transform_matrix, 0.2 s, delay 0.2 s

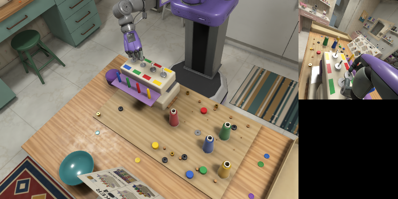R 638 52 247, -4 17 -98, 72 69 9, 5, tips 17 30 104, 18 65 105, 7 33 70, -8 29 65, -17 31 57. Base. Camera 1222 606 1037, -42 -40 -81, -56 82 -11
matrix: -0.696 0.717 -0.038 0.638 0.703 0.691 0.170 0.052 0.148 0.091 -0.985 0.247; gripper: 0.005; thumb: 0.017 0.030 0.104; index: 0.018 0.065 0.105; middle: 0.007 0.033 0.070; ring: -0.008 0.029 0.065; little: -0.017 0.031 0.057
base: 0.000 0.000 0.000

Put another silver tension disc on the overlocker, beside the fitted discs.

matrix: -0.695 0.718 -0.038 0.638 0.703 0.690 0.170 0.053 0.148 0.091 -0.985 0.242; gripper: 0.000; thumb: 0.017 0.034 0.102; index: 0.019 0.060 0.103; ring: -0.008 0.029 0.064; little: -0.017 0.031 0.058
